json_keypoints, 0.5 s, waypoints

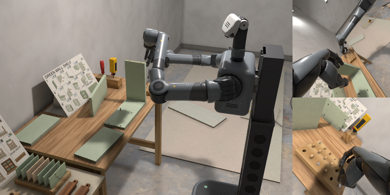R 621 -500 59, 0 -1 -100, 99 15 0, 0, tips 16 35 107, 24 53 109, 6 45 64, -14 42 56. L 539 -114 369, 26 1 -97, -3 100 0, 44, tips 16 -17 124, 26 -77 124, 6 -77 124, -15 -77 121. Base. Camera 38 1547 1092, 26 -83 -48, -96 -29 -1
{"right": {"points": [621.2, -499.2, 178.7, 611.5, -501.8, 58.7, 631.3, -498.8, 58.7], "thumb": [16.0, 35.4, 107.2], "index": [24.5, 53.1, 108.9], "middle": [5.6, 44.9, 63.7], "ring": [-13.5, 42.4, 56.1]}, "left": {"points": [507.5, -115.1, 485.1, 537.9, -81.7, 369.4, 540.0, -145.5, 369.1], "thumb": [16.3, -16.8, 123.8], "index": [26.3, -77.1, 124.4], "middle": [5.6, -77.2, 124.2], "ring": [-15.3, -77.4, 121.1]}, "base": [0.0, 0.0, 0.000]}

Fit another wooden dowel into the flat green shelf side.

{"right": {"points": [552.2, -496.9, 196.2, 542.5, -499.9, 76.2, 562.4, -496.7, 76.3], "thumb": [19.4, 48.5, 101.0], "index": [23.5, 40.4, 100.6], "middle": [5.6, 44.9, 63.6], "ring": [-13.4, 42.4, 56.1]}, "left": {"points": [507.4, -114.9, 485.1, 537.8, -81.4, 369.4, 539.9, -145.4, 369.2], "thumb": [16.3, -16.9, 123.9], "index": [25.9, -76.4, 124.2], "ring": [-15.2, -77.6, 121.1]}}
